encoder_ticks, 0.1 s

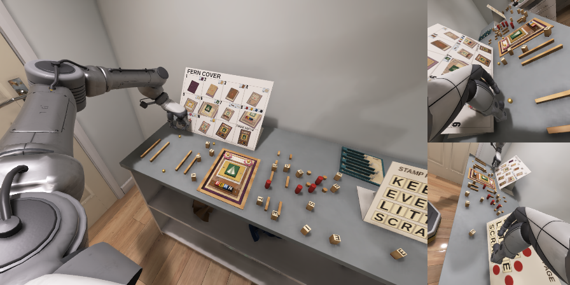R joints 33 103 -32 119 124 -52 -38, 499 -419 153, 0 0 -100, 50 87 0, 9, tips 17 33 122, 18 69 124, 7 47 80, -11 43 71. L joints 75 74 -89 68 143 -63 -82, 656 471 41, 1 -1 -100, -27 96 -1, 9, tips 17 -33 122, 18 -69 124, 7 -47 80, -11 -44 71. Torso joints 654. Base. Head 26 41. Camera 131 36 540, 68 32 -66, 43 -90 0
2419,3219,1682,3405,3453,1458,1617,9,17,33,122,18,69,124,7,47,80,-11,43,71,2906,2885,1036,2819,3677,1329,1113,9,17,-33,122,18,-69,124,7,-47,80,-11,-44,71,654,0,0,2048,2339,2518

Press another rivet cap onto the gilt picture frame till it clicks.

2419,3219,1682,3405,3453,1458,1617,9,17,33,123,18,69,124,7,47,80,-11,44,70,2906,2885,1036,2819,3677,1329,1113,9,17,-33,122,18,-69,124,6,-47,80,-11,-44,72,654,0,0,2048,2338,2518
